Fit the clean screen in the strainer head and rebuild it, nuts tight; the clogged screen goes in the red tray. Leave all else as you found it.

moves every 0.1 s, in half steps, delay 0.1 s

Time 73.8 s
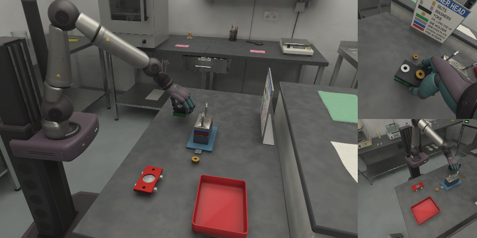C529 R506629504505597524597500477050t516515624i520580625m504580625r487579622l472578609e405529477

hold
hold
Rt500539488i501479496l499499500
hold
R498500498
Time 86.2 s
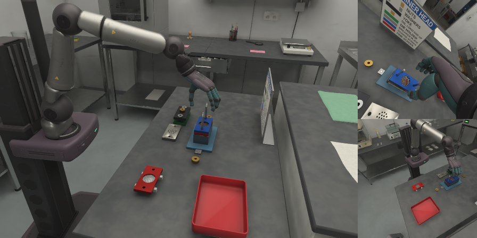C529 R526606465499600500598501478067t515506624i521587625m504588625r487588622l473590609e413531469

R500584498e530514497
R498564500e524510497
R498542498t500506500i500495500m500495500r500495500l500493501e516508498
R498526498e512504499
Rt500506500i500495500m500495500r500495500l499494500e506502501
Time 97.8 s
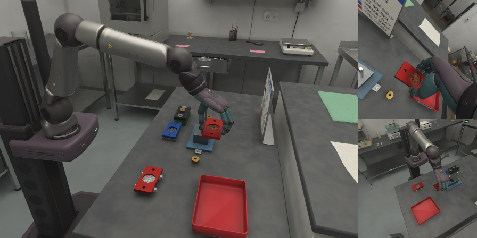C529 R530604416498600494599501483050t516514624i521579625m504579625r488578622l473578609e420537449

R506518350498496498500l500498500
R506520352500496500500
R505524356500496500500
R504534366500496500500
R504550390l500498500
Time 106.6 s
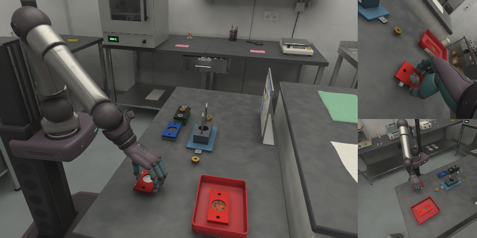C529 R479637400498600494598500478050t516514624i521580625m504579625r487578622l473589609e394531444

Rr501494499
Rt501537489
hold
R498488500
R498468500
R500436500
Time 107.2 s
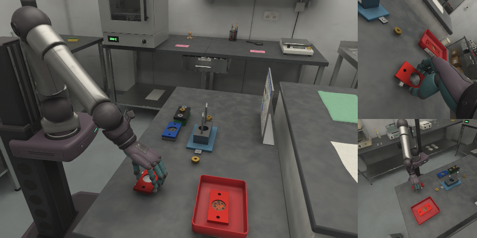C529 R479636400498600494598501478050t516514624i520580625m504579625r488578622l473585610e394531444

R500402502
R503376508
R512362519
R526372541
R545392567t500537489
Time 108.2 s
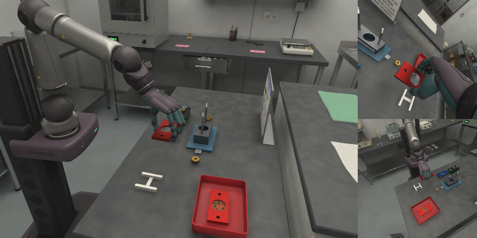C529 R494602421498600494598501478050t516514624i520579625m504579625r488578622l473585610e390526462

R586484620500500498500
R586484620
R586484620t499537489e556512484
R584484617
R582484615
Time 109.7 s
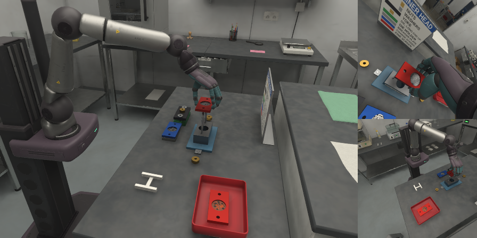C529 R527603465499600494598500478050t514514624i520579625m504579625r488578622l473585610e414532460

hold
hold
hold
R496496498
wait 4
R498500500502498500500
R500502500
R500506500
R498510500t502537489r500494499
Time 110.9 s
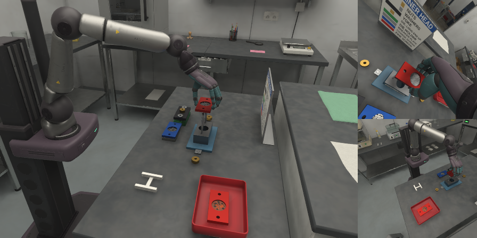C529 R527603465498600494598500479050t514514624i520579626m504579625r488578622l473586610e414532460

R498512500
R498512500
R498512498
R498512498
R496514498
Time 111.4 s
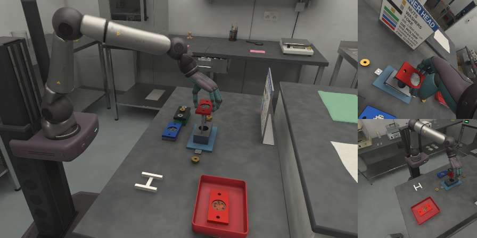C529 R527606465498600495598500479050t514514624i520579625m504579625r487578622l473586610e415533460

R498514500
R498512500
R498512500
R498512498
R498512498
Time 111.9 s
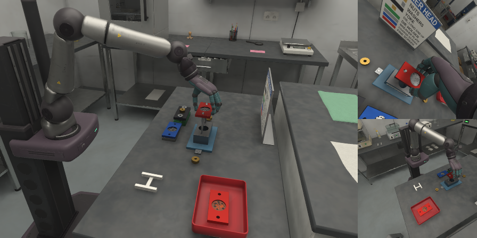C529 R527609465499600495598500479050t514514624i520579625m504579625r487578622l473587610e415533460

hold
R498498500
hold
hold
hold
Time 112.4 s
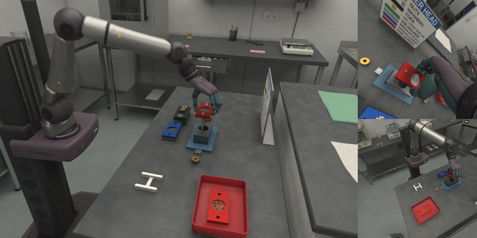C529 R527609465498600495598500479050t514514624i520579625m504579625r487578621l473587610e416533460

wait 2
R496498498
R496496498
R494496497
R494498497500500498500
R496502498
R498506498
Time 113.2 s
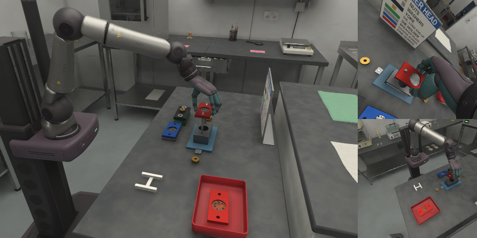C529 R527609465499600495598500479050t514514624i520579626m504579625r487578621l473587610e415533460

R498508498
hold
hold
hold
R498502500
R498516500
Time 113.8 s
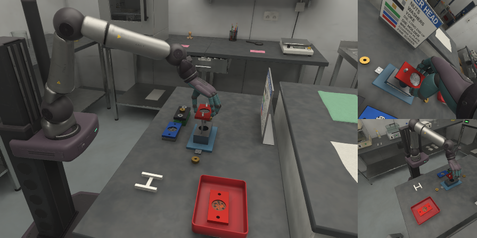C529 R527610465499600495598500479050t514514624i520579626m504579625r487578621l473587610e415533460

R498534500
R498552498
R496564498
R496566498
R496562500
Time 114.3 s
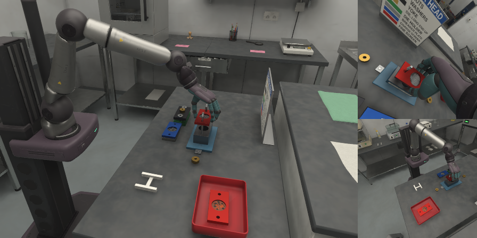C529 R527619465499600495598500479050t514514624i520579626m504579625r487578621l473587610e419534460

R498548498
R498536500t501529494i501484497m501491498r500496500
Rt500510499i500494500m500497500r500499500l500501500
Rt500499500i500501500m500501500r500501500
Rt500497500i499503500m500503500r500503500l500503499
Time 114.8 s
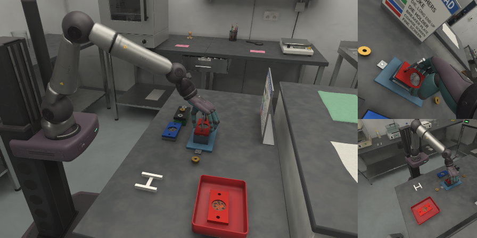C529 R527627465499600495598500479052t514513624i521580626m504579626r487579622l473587610e421535461

Rt500496500i500505500m500505500r500505500l500505498
Rt500493500i500508500m500508500r500507500l500506498
Rt501496500i500505500m500503500r500504500l500503499
Rt501499500i501500500l500499501
Rl500495502
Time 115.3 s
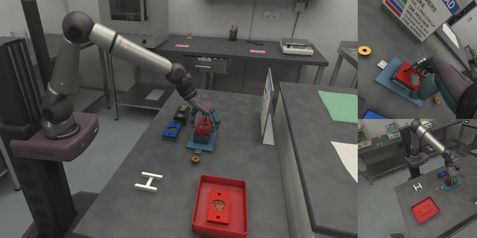C529 R527628465499600495598500479066t515506624i521588626m504586626r487586622l473593608e421535461

Ri500498500l500495501
Rt500501500
hold
Rl500501500
hold
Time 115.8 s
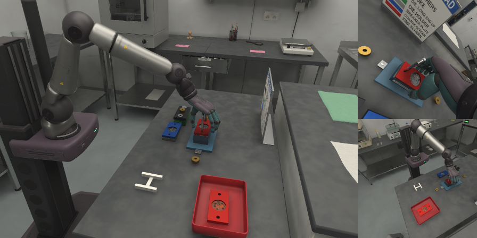C529 R527628465499600495598500479063t515508624i521585626m504585626r487586622l473588609e421535461

hold
R498482498t500498500i500502500m500502500r500503500l500502500
R498460498
R498426498
R498400500
R496380500
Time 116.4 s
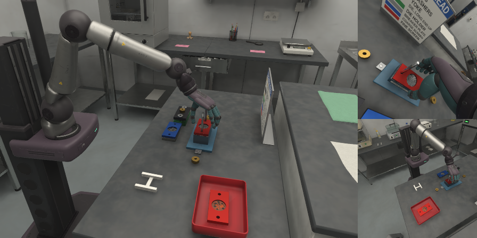C529 R527621465499600495598500479066t515506624i521587626m504587626r487589622l473589609e419534460

R490374503
R461392508502500500500
R428420517504500500500
R395456523506502501500
R378486527506502499500
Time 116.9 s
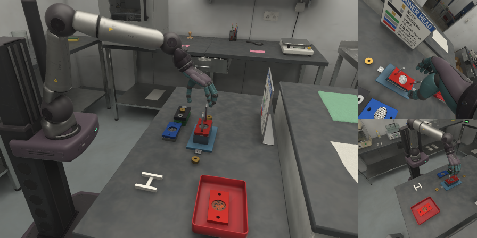C529 R518599467499600496598500479066t515506624i521587626m504587626r487589622l473589609e404529463

R376516529506502499500
R383542526506502499500
R409574521
R438602512
R467616505
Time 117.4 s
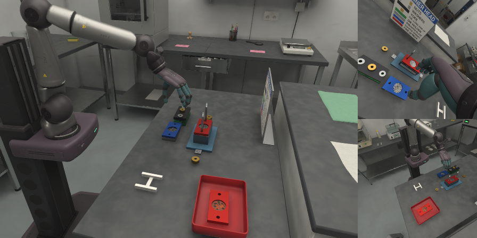C529 R498606472500600499597499478066t515506624i521587626m504587626r487589622l473589609e387526470

R486616501
R494594501
R498570502
R498540502
hold
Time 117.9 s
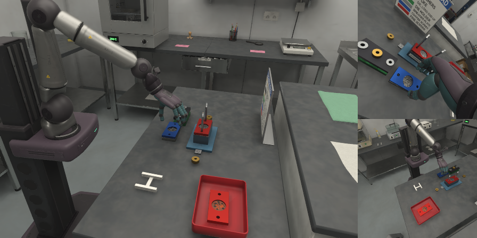C529 R495627473500600500597500478066t515506624i521587626m504587626r487589622l473589609e394526467

hold
hold
hold
R498516498
R498534498
R498546500
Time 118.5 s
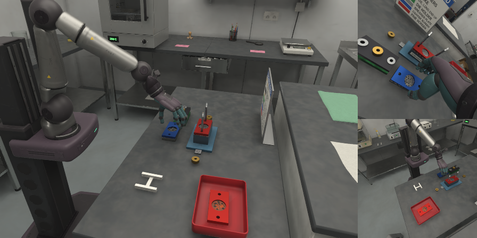C529 R495629473500600500597500478066t515506624i521587626m504587626r487589622l473589609e395527467

R500546500t500506500i500497500m500495500r500495500l500497500e533506491
R498534500l500497500
R498520498i500496500m500495500r500495500l500499499
Rt500504500i500496500m500495500r500495500l499502499
Rt500504500i500496500m500494500r500495500l499503498
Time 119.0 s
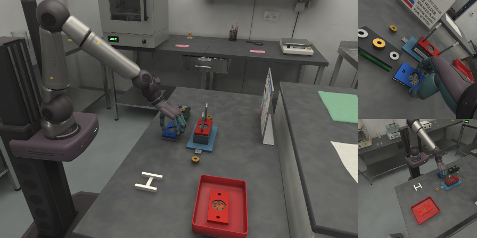C529 R495636473500600500597500478057t515511624i521583626m504582626r487583622l474583611e401528466

Rt500499500i500496500m500494500r500495500l499503498
Ri500495500m500500499r500495500l499508498
Ri500495500r500495500
Rt500502500i500499500m500499500r500495500
Rt500514499i500495499m500495500r500499500
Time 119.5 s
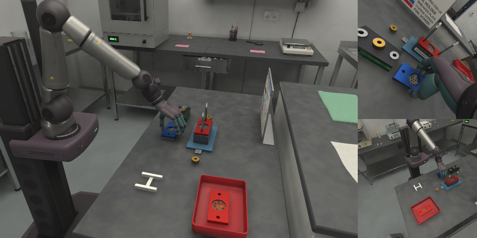C529 R495636473500600500597500478055t515509624i521578626m504580625r487577622l472589609e401528466

Rt501527496i500489498m500492499r501497499
Rt502534493i500484497m500490498r501496499l500499500
Ri500483497
Rt501533492i500482496m501489497l500499500
Rl500498501
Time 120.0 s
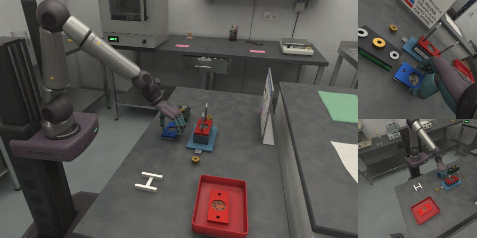C529 R495636473500600500597500478050t516513624i521578625m504578625r487577622l472589609e401528466

R498488500
R498470500
R498440500i499482497l500501500
R498410500
R500384500
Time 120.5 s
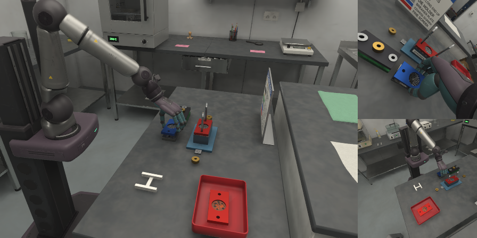C529 R495629473500600500597500477050t516513624i521578625m504578625r488577622l472588610e396527467

R498370500
R508364497
R523366494
R552386485
R583416477
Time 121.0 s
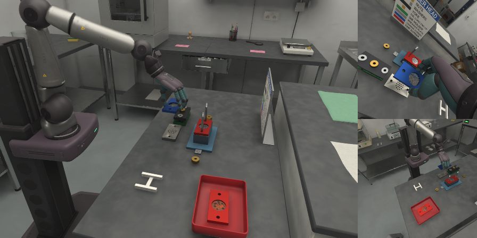C529 R498605473500600500597500478050t516513624i521578625m504578625r488577622l472588610e386526470

R608450469
R620474466
R614494468
R595506472
R569520479
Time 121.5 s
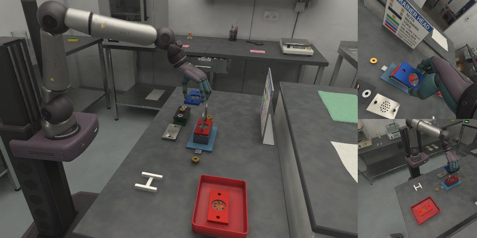C529 R521597466499600500597501478050t516513624i521578625m504578625r488577622l472588610e407530461

R539528488t500532493r500495499
R519530494
hold
hold
hold
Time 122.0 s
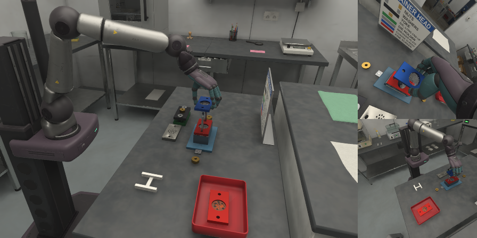C529 R527602465500600500597500478050t516513624i521578625m504578625r487577622l472588610e413532460

hold
R498500498
R498500496502496500500
R501502494502494500500
R500506496502494500500
R500510498t499533493i500482497
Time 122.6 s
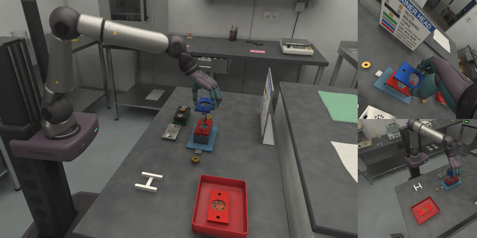C529 R527603464500600500598500480050t516513624i521578625m504578625r487577622l472588610e413532459

R498512500
R498514498e505504490
R498514498
R498514498
R496512498
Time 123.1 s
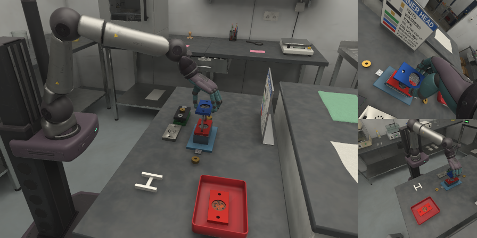C529 R527606464500600501598500481050t515512625i521578625m504577625r487577622l472588610e414533458

R496512500
R496512500
R498514498
R498514498
R498512498
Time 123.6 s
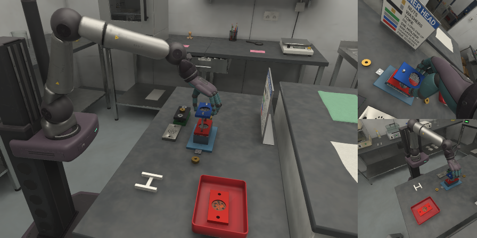C529 R527609464500600501598500481050t515512625i521578625m504577625r487577622l472588610e415533457

R498498500
hold
Rt501533492m500490498
hold
hold
hold
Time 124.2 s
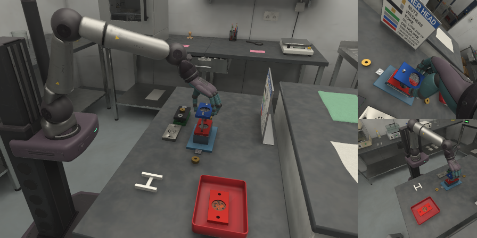C529 R527609464500600501598500481050t515512625i521578626m504577625r487577622l472588610e415533457

hold
R498496498
R498494500500502500500
hold
R498500500
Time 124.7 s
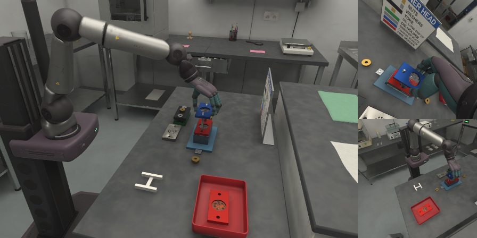C529 R527609465500600501598501480050t515513625i521578626m504578625r487577622l472588610e415533458

R498506500
R498510500
hold
hold
hold
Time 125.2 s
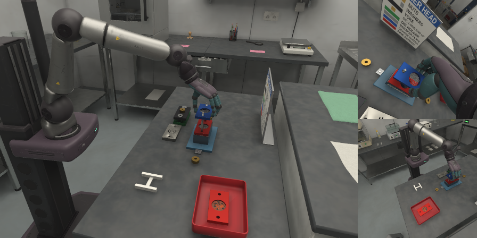C529 R527610465499600501598501480050t515513625i521578626m504578625r487577622l472588610e415533458

hold
R496514498
R496530498
R498548500
R498558500t502533492
R498558500
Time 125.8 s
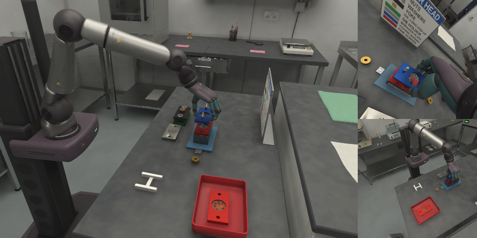C529 R527617465499600501598501480050t515513625i521578626m504578625r487577622l472588610e417534458

R498550500
R498538500
R498528498t501525495i500487498m500492498r500497500
Rt500509499i500495499m500497499r500499500
Rt500499500i500501500m500501500r500501500
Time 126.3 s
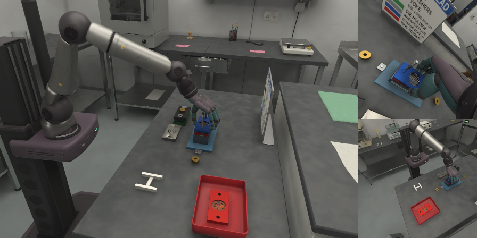C529 R527625465500600501598501480051t516512624i521578626m504578625r487577622l472588610e420535458

Rt500497500i500503500m500503500r500503500l500503499
Rt500496500i500505500m500505500r500505500l500505498
Rt499495500i500507500m500507500r500508500l500506498
Rt499498500i500505500m500505500l500503499
Rt499500500i500502500l500499500
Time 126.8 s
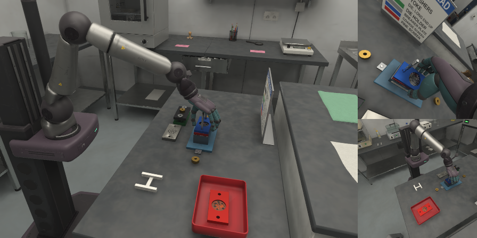C529 R527625465500600501598501480064t516506624i521586626m504585625r487585622l472592608e420535458

Rr500501500l500496501
Rt500501500i500499500l500496501
Rt500501500
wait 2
R498482500t500498500i500502500m500502500r500502500l500502500
R498460500
R498426500i500502500m500502500l500502500
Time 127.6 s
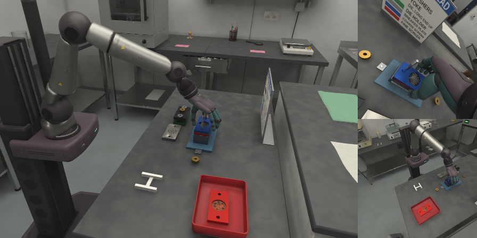C529 R527623465499600501598501480065t515507624i521587626m504587625r487587622l472589609e419535458

R496400500
R492380501
R479378504
R448404515
R413440523500502500500
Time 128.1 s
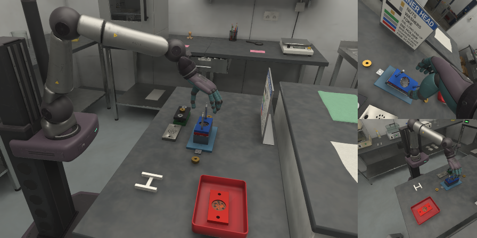C529 R526604465500600500598500480067t515506624i521587626m504588625r487588622l473588609e413532459

R384474530
R374500533498502500500
R378530531
R393556527
R422588518
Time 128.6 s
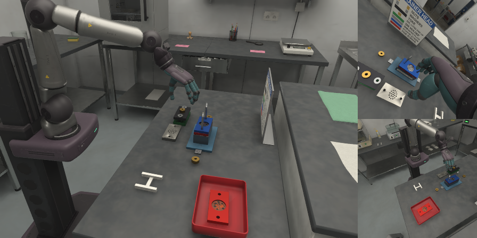C529 R504601471500600500598500479067t515506624i521587626m504588625r487588622l473588609e392526467

R451610511
R477620504
R490618501
R496596500
R496570502
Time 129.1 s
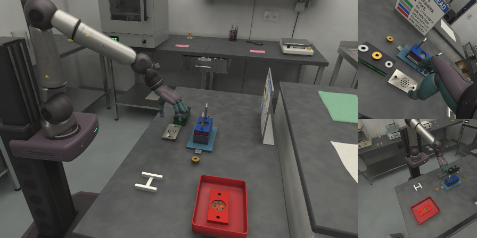C529 R496623473500600500598500479067t515506624i521587626m504588625r487588622l473588609e391526468

R498540500
R498518500
hold
hold
hold
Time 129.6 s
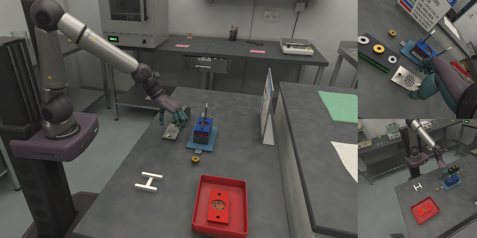C529 R495630473500600500598500479067t515506624i521587626m504588625r487588622l473588609e396527467

R498518500
R498538500e527506491
R498550500
R498548500t500505500i500496500m500495500r500495500l500497500
R498534500l500497500
R498520500t500505500i500496500m500495500r500495500l500499499
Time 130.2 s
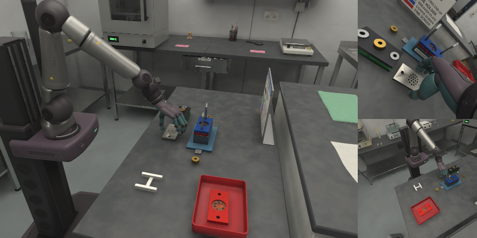C529 R496637473500600500598500479065t515507624i521587626m504587625r487587622l473587610e401528466

R498510500t500504500i500496500m500495500r500495500
Rt500504500i500495500m500495500r500495500l499503498
R496502498t500499500i500495500m500495500r500495500l499503498
Ri500495500m500498500r500495500l499508498
Ri500495500m500501500r501500500
